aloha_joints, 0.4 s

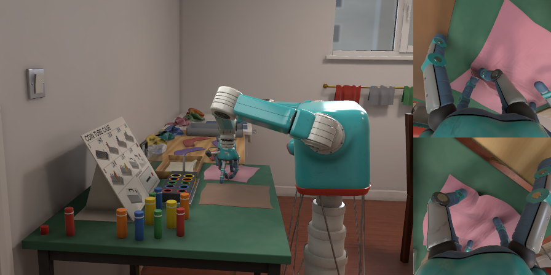R joints 79 56 -72 107 87 -85 -108, 456 -201 13, 1 0 -100, -100 8 -1, 68, tips 0 -42 123, 96 0 109, 0 40 123, -92 0 112. L joints 110 23 -100 92 -73 63 80, 413 -15 12, -1 -1 -100, 100 -8 -1, 0, tips 0 -1 121, 76 0 121, 0 -14 121, -76 0 122. Torso joints 312. Base. Camera 84 1556 481, 25 -95 -19, -97 -26 1
[1.926, 0.398, -1.750, 1.611, -1.274, 1.108, 1.402, 0.00, 0.000, -0.001, 0.121, 0.076, 0.000, 0.121, 0.000, -0.014, 0.121, -0.076, 0.000, 0.122, 1.385, 0.975, -1.258, 1.872, 1.516, -1.485, -1.877, 0.54, 0.000, -0.042, 0.123, 0.096, 0.000, 0.109, 0.000, 0.040, 0.123, -0.092, 0.000, 0.112, 0.312, 0.000, 0.000, 0.000]

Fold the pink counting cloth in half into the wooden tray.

[1.926, 0.398, -1.751, 1.611, -1.274, 1.106, 1.403, 0.00, 0.000, -0.020, 0.107, 0.076, 0.000, 0.121, 0.000, 0.013, 0.102, -0.076, 0.000, 0.121, 1.392, 0.979, -1.254, 1.879, 1.524, -1.493, -1.873, 0.38, 0.000, -0.030, 0.123, 0.096, 0.000, 0.109, 0.000, 0.031, 0.123, -0.096, 0.000, 0.108, 0.312, 0.000, 0.000, 0.000]
